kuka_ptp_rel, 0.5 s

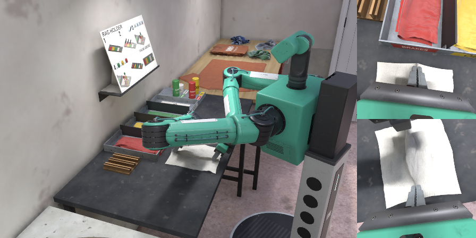R joints 93 -19 -104 112 -119 86 -64, 311 217 21, 43 16 -89, 35 -94 0, 2. L joints 101 59 -120 134 49 -77 104, 500 288 22, 46 17 -87, 35 -94 0, 2. Torso joints 552. Base. Camera -476 1238 922, 62 -62 -47, -72 -69 -3

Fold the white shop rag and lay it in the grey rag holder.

R: PTP_REL {A1 3.25, A2 1.29, A3 6.18, A4 1.39, A5 4.60, A6 2.69, A7 -2.88}
R: GRIP(3.7)
L: PTP_REL {A1 6.11, A2 1.11, A3 2.35, A4 1.50, A5 7.79, A6 -2.82, A7 -2.34}
L: GRIP(3.8)
SET_torso({t1 -1.6})
